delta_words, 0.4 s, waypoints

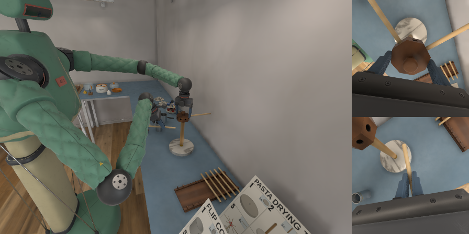R -66 534 856, 47 88 3, 2 2 -100, 9. L 64 495 955, 0 100 0, 91 0 -42, 83. Base. Camera 789, 1 48 88, 100 -3 0

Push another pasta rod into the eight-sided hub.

R left 22 up 25 away 41 ccw 16 tipright 4 close 9 L down 1 close 10 B500500500
